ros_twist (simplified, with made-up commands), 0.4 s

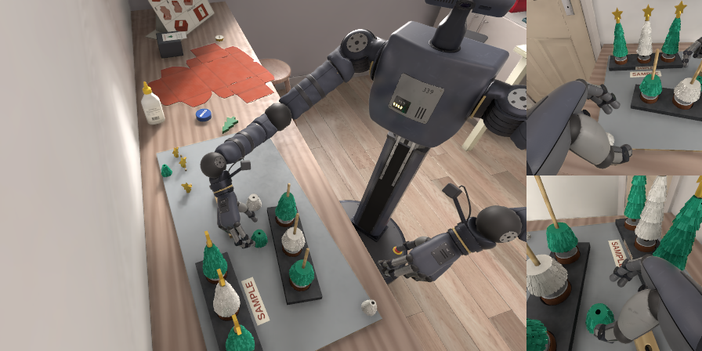R 646 -157 84, -32 47 -82, 83 56 0, 67, tips 15 6 125, 24 88 126, 6 88 126, -10 40 66, -22 39 59. L 519 189 199, -1 -50 -87, -100 9 -4, 56, tips 15 -11 124, 24 -82 126, 7 -82 126, -10 -40 65, -21 -39 60. Base. Camera 986 184 883, -49 -43 -75, -67 74 1

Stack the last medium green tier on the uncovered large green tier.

right_twist: {linear: {x: -0.006, y: -0.032, z: -0.011}, angular: {x: 0.00, y: 0.00, z: 0.00}}
right_gripper: {position: 0.068}
right_thumb: {thumb_x: 0.000, thumb_y: 0.000, thumb_z: 0.000}
right_index: {index_x: 0.000, index_y: 0.000, index_z: 0.000}
right_middle: {middle_x: 0.000, middle_y: 0.000, middle_z: 0.000}
right_ring: {ring_x: 0.000, ring_y: 0.000, ring_z: 0.000}
right_little: {little_x: 0.000, little_y: 0.000, little_z: 0.000}
left_twist: {linear: {x: 0.000, y: 0.000, z: 0.000}, angular: {x: 0.00, y: 0.00, z: 0.00}}
left_gripper: {position: 0.056}
left_thumb: {thumb_x: 0.000, thumb_y: 0.000, thumb_z: 0.000}
left_index: {index_x: 0.000, index_y: 0.000, index_z: 0.000}
left_middle: {middle_x: 0.000, middle_y: 0.000, middle_z: 0.000}
left_ring: {ring_x: 0.000, ring_y: 0.000, ring_z: 0.000}
left_little: {little_x: 0.000, little_y: 0.000, little_z: 0.000}
cmd_vel: {linear: {x: 0.000, y: 0.000}, angular: {z: 0.000}}
